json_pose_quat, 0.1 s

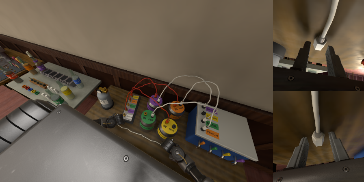R 322 -228 739, 3 -61 -79, 100 5 0, 40. L 293 429 749, -6 65 -76, -100 -9 0, 31. Base. Camera 118 37 1610, 56 30 -77, 47 -88 0
{"right": {"position": [0.322, -0.228, 0.739], "rotation": [0.233, 0.651, 0.688, -0.222], "gripper": 0.040}, "left": {"position": [0.293, 0.429, 0.749], "rotation": [0.235, -0.694, 0.631, 0.257], "gripper": 0.031}, "base": [0.000, 0.000, 0.000]}

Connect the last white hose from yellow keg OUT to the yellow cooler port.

{"right": {"rotation": [0.233, 0.661, 0.677, -0.226]}, "left": {"position": [0.293, 0.429, 0.740], "rotation": [0.237, -0.692, 0.630, 0.261]}}
